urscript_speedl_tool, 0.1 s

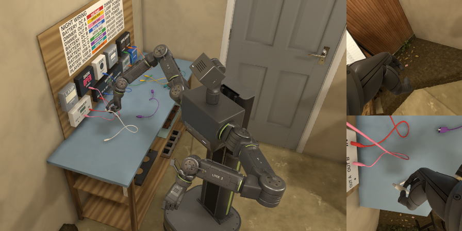R -365 1192 1461, -66 42 -63, 35 90 24, 0, tips 14 30 90, 16 47 91, 6 37 53, -9 34 48, -18 34 43. L 11 1059 724, -11 99 8, 55 0 83, 12, tips 14 -22 91, 14 -57 91, 5 -36 62, -8 -34 56, -18 -33 50. Base. Camera 2120, 2 64 77, 100 -3 0

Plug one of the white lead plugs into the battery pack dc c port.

speedl(in_tool([-0.008, -0.003, -0.009, 0.00, 0.00, 0.00]), a=5) # right
rq_move(255) # right
set_thumb([0.000, 0.000, 0.000]) # right
set_index([0.000, 0.000, 0.000]) # right
set_middle([0.000, 0.000, 0.000]) # right
set_ring([0.000, 0.000, 0.000]) # right
set_little([0.000, 0.000, 0.000]) # right
speedl(in_tool([-0.010, 0.005, -0.004, 0.00, 0.00, 0.00]), a=5) # left
rq_move(218) # left
set_thumb([0.000, 0.000, 0.000]) # left
set_index([0.000, 0.000, 0.000]) # left
set_middle([0.000, 0.000, 0.000]) # left
set_ring([0.000, 0.000, 0.000]) # left
set_little([0.000, 0.000, 0.000]) # left
set_base([-0.112, -0.080, 0.07])
